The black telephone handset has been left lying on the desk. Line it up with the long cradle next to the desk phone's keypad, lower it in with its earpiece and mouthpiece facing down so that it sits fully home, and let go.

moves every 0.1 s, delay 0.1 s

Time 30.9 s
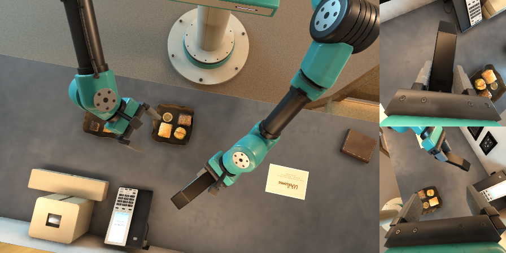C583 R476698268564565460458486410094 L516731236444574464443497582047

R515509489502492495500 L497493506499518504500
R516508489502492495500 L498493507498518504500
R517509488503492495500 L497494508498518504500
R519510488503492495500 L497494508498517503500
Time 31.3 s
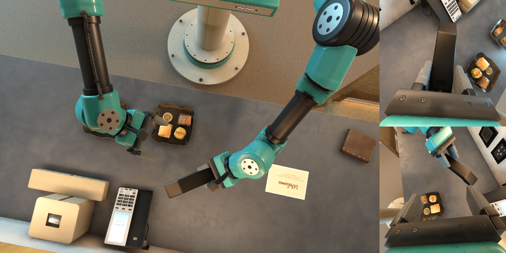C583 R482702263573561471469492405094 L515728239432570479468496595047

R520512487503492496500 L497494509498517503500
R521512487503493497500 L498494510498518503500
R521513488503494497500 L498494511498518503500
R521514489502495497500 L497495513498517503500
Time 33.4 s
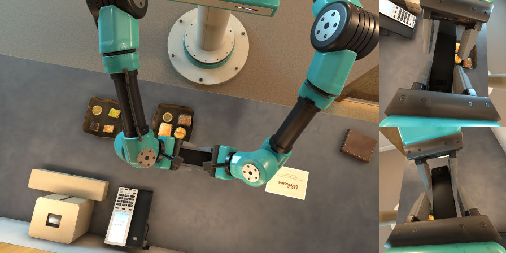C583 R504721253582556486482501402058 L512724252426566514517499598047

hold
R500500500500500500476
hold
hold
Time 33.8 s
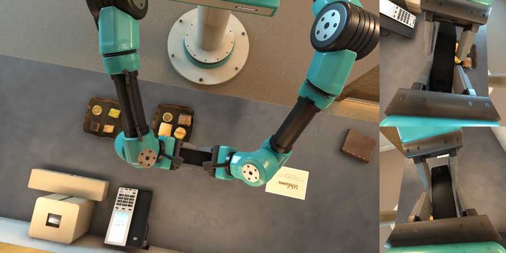C583 R504722253582556486482501402047 L512724252426566514517499598047

hold
hold
hold
L500500500500500500517
hold
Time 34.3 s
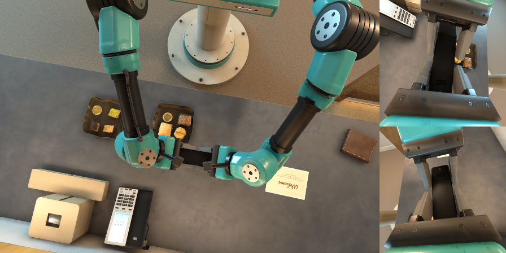C583 R504722253582556486482501402047 L512724252426566514517499598048

hold
hold
L504496500500500500516
L510489500
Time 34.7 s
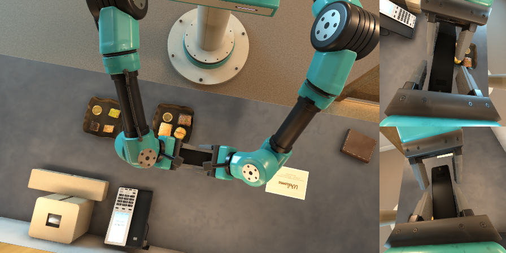C583 R504722253582556486482501402047 L512723252426566514517499598072

R498499498500501500500 L520481502500500501522
R493499493499503500500 L529476505500498501500
R488499487499506498500 L535476508500494500500
R485500484499510496500 L537480511500489500500
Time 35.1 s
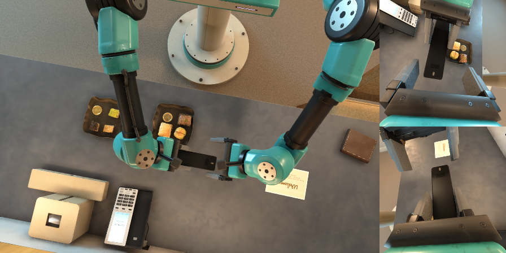C583 R502721251581556483479500402047 L522715253425565512515499599094

R484500482498513495500 L535485513500485500500
R485499482498516494500 L533488513500483500500
R485500482498517494500 L532490514500483500500
R484500483498518495500 L533492516501483499500
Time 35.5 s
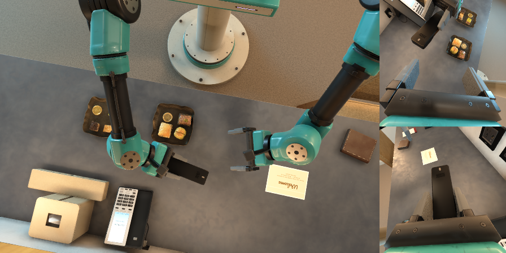C583 R495722243580549465459501409047 L537709259424565495492499600094

R485500484499518496500 L530494515501487499500
R485500484500519497500 L525495514500491500500
R485501484501519499500 L517498510500495500500
R486501485503519500500
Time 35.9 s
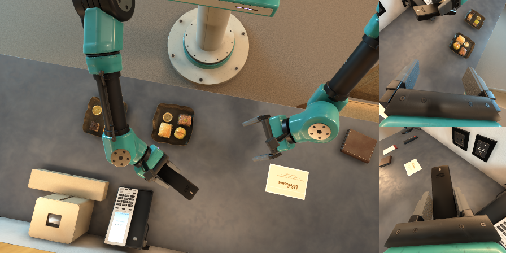C583 R488722235567545441433503426047 L549706265427565481474499597094

R487502486504518501500
R487502486504518503500
R487502487503518504500
R488503488502519505500 L500500500
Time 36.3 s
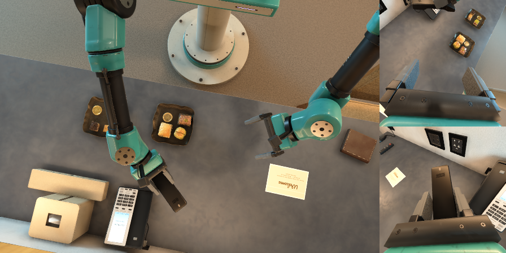C583 R482723229548550428416504447047 L549706265427565481474499597094

R488503489501519505500
R488502489500519504500
R489502490498518504500
R490502490495518503500
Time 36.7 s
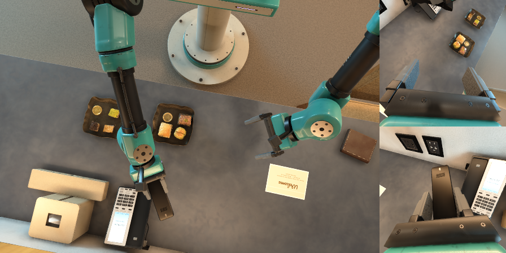C583 R477724225526553419405499469047 L549706265427565481474499597094

R489502490493517503500
R491502490492514502500
R492501490490512501500
R491501489487511500500
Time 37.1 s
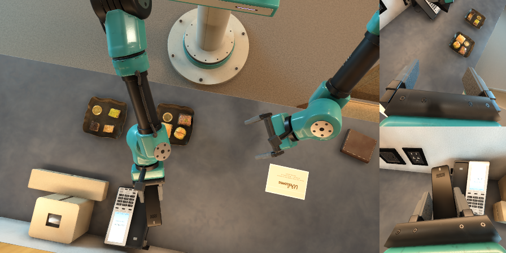C583 R472725220502543410400494494047 L550706265427565481474499597094

R490502489485510499500
R490503488483509498500
R489505487483508497500
R486510482483506497500
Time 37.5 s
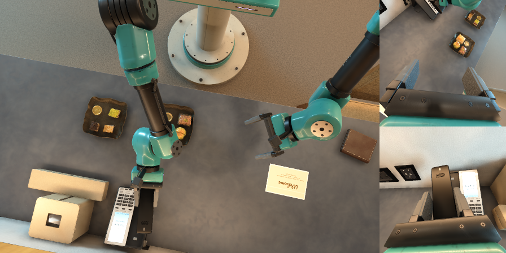C583 R467726215490521403401497510047 L549706265427565481474499597094

R484516479485504498500
R486522481491502499500
R492521486
R496514491
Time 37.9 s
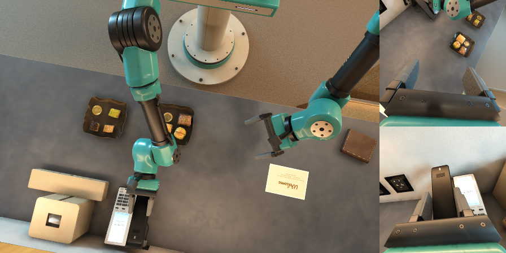C583 R461734207487507401401501514047 L549706265427566481474499597094

R499506496
R500501499
hold
hold
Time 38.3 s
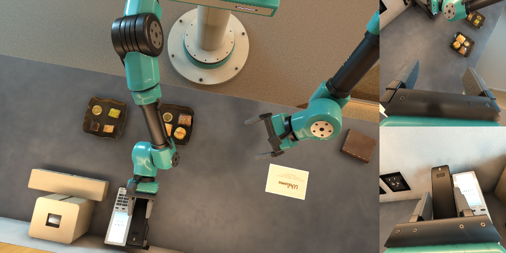C583 R461736206487507401401500513047 L549706265427565481474499597094

hold
R500501499
R498503498
R497504498
R497504498499501500500
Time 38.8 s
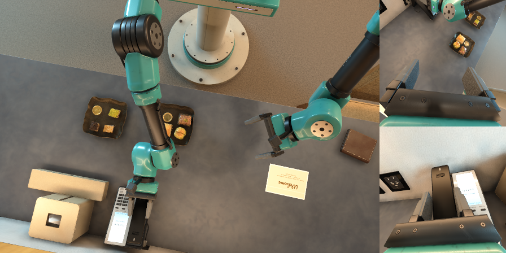C583 R460737205487507401401500513047 L549706265427565481474499597094

R498504498
R498505498
R499505498
R499505498
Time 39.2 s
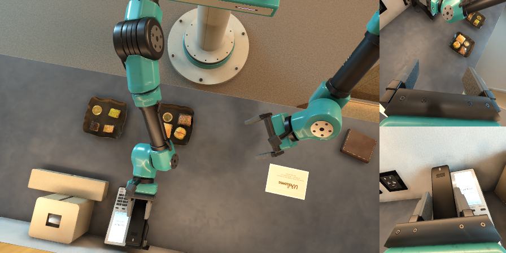C583 R460739205486506401401501514047 L549706265427565481474499597094

R499505498
R500504498
R500504499
R500503500501500500500
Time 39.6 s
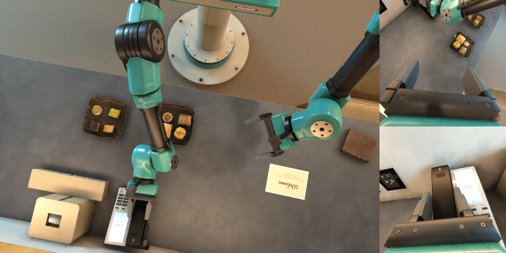C583 R460741204486506401401501514047 L549706265427565481474499597094

R500504501
R500503501502500500500
R500504500503500500500
R500504499503500499500
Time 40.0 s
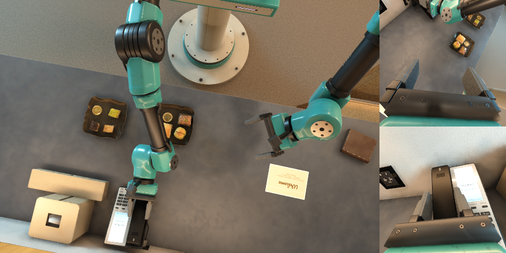C583 R459742204486509401401500514047 L549706265427565481474499597094

R500504498503500499500
R500503499502500500500
hold
hold
R500500500500500500500
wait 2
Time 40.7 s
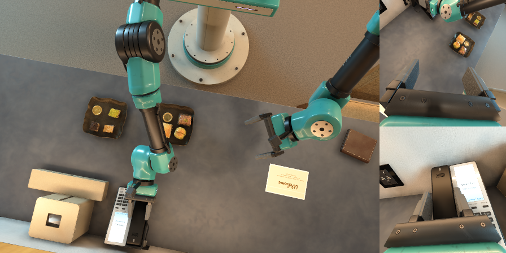C583 R459743203486512402401501514047 L549706265427565481474499597094

hold
R500500500500500500516
hold
hold
hold
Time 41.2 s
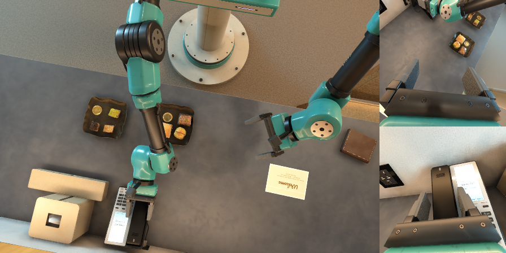C583 R459743203486512402401501514063 L549706265427565481474499597094

R500499501500500500510
R501495505
R501490510501500500523
R502483515504500500500
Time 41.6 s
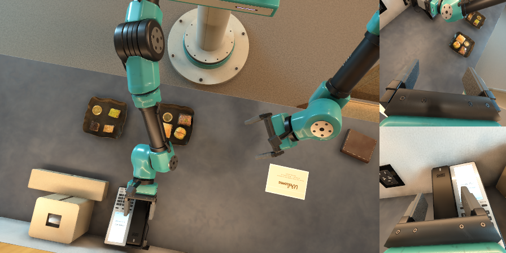C583 R460742205486512402401501514077 L549706265427565481474499597094

R503479521507500499500
R504477526509500499500
R503477529510500499500
R503478529510500499500
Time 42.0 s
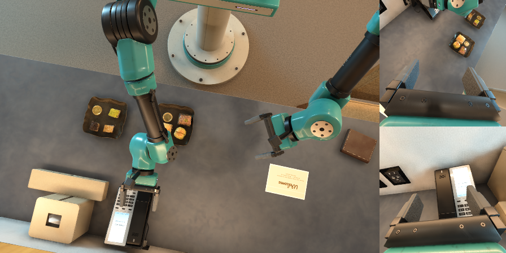C583 R461733215486523404401500514094 L549706265427565481474498597094

R503481528509500499500
R503485523
R502490516503499499500
R501495507
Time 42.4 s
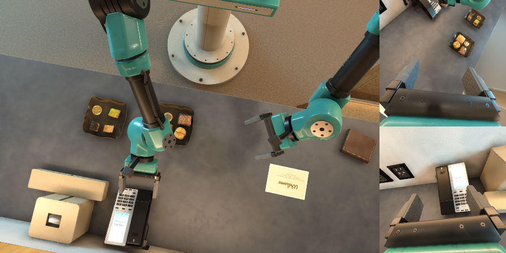C583 R462725226487533406401500514094 L549706265427565481474498597094

R500498501500500500500
hold
hold
hold
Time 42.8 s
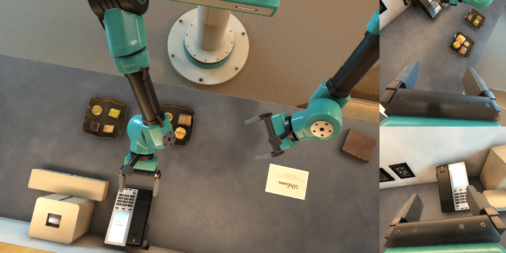C583 R462724227487533406401500514094 L549706265427565481474499597094

R500500500
hold
hold
hold
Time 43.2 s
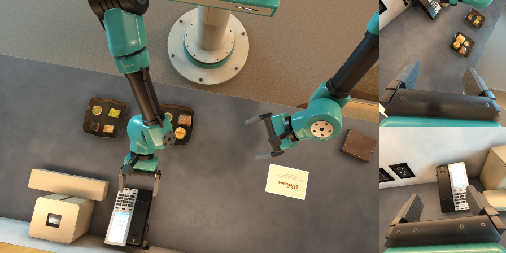C583 R462724227487533406401500514094 L549706265427565481474499597094

hold
hold
hold
hold
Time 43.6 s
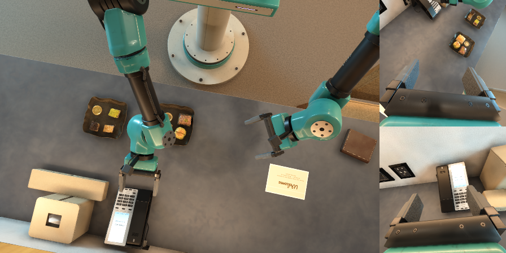C583 R462724227487533406401500514094 L549706265427565481474499597094

done
